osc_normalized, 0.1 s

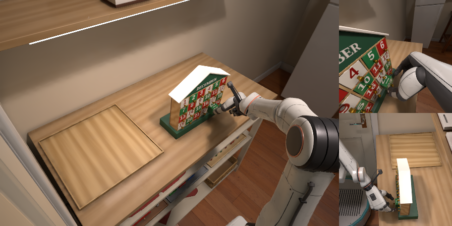R 582 -363 90, 57 21 -79, 21 -97 -10, 30, tips 21 31 177, 21 102 178, 9 62 105, -14 57 94, -30 55 84. Base. Camera 89 345 852, 55 -44 -71, -58 -81 6

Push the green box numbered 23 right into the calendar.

[0.004, -0.018, -0.002, 0.026, -0.023, 0.033, 0.56, 0.000, 0.000, 0.000, 0.000, 0.000, 0.000, 0.000, 0.000, 0.000, 0.000, 0.000, 0.000, 0.000, 0.000, 0.000, 0.000, 0.000, 0.000]
